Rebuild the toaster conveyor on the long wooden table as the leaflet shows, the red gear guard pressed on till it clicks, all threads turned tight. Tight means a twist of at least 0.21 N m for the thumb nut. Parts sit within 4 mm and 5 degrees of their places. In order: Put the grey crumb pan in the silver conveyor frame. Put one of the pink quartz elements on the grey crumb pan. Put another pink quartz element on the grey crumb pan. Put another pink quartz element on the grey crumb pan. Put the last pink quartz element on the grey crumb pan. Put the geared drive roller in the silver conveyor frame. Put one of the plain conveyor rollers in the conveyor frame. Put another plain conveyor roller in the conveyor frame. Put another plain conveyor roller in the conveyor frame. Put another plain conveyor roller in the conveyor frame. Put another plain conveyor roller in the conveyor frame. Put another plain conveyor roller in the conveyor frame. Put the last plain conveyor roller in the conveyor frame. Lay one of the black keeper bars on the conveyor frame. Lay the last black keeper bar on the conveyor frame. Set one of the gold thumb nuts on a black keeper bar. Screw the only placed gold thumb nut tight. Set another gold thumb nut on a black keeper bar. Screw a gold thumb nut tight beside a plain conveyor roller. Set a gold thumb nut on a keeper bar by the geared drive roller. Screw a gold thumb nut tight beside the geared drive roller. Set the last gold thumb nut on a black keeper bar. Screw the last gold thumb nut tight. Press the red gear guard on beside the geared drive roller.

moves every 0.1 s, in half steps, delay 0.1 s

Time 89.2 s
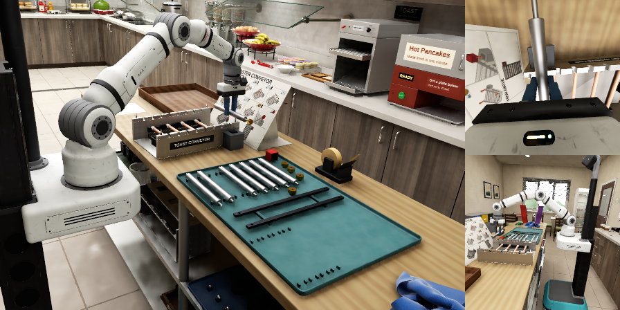C522 R506615649500600500419500441022e459528574

R481498522
hold
hold
hold
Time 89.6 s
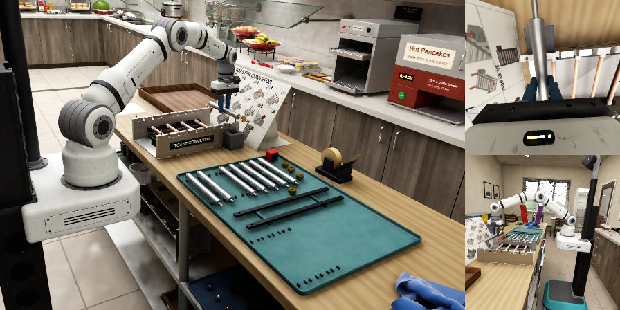C522 R501616655500600500419500441022e457531577

hold
R488500517
R475504537
R457512557
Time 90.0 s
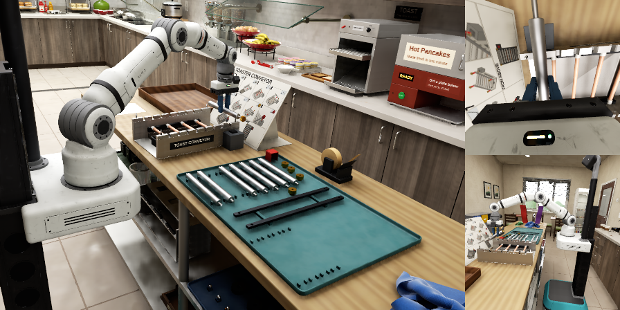C522 R499616657500600500419500441022e457531578

R452518564
R461530553
R476542533
R490544513
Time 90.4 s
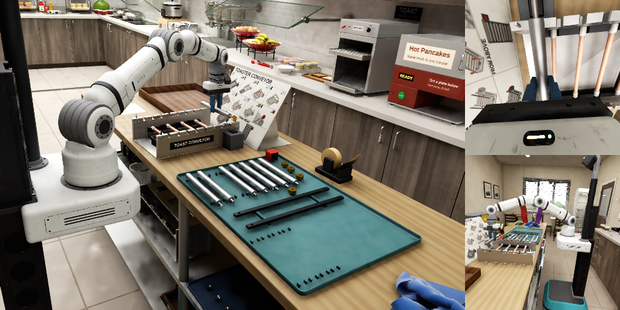C522 R491621668500600500419500441022e453541585

R497536503
R500528500
R501524498
hold
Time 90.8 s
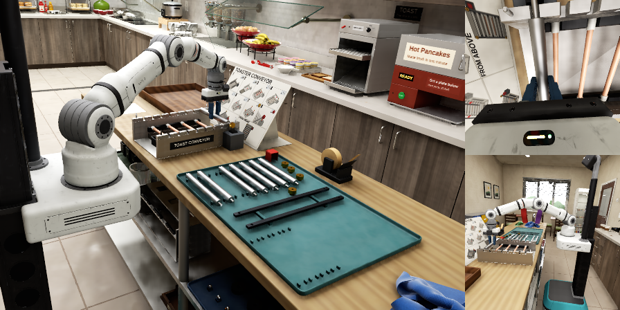C522 R490628669500600500419500441022e453545587

R501504498
hold
hold
R500500500500500500510
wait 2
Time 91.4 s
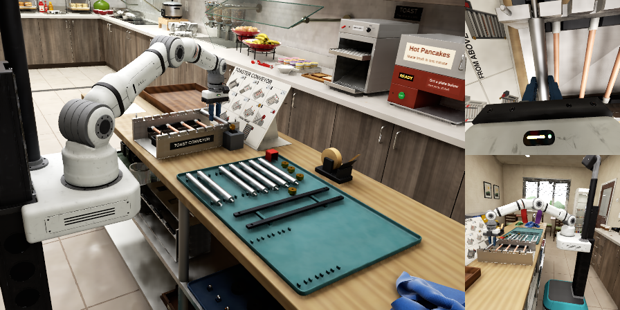C522 R490629669500600500419500441022e453546587

hold
hold
hold
hold
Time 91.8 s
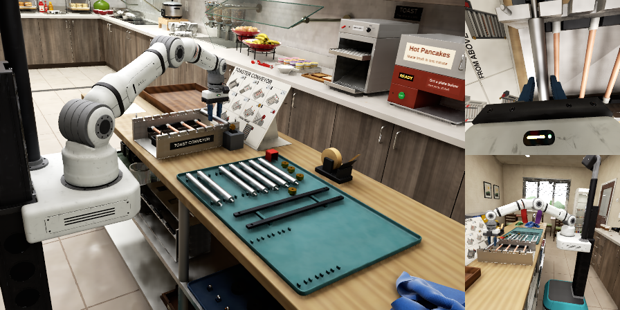C522 R490629669500600500419500441032e453546587

hold
R498474499
R502448496
R514428478
R532430453500502500500
R552450429500506500500
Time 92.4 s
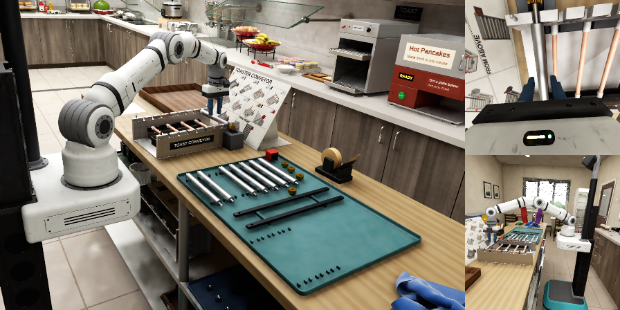C522 R492619666500600500419500441032e454538583

R561476413500506500500
R564498406499506502500
R565508404500504500500
R565514404500504500500
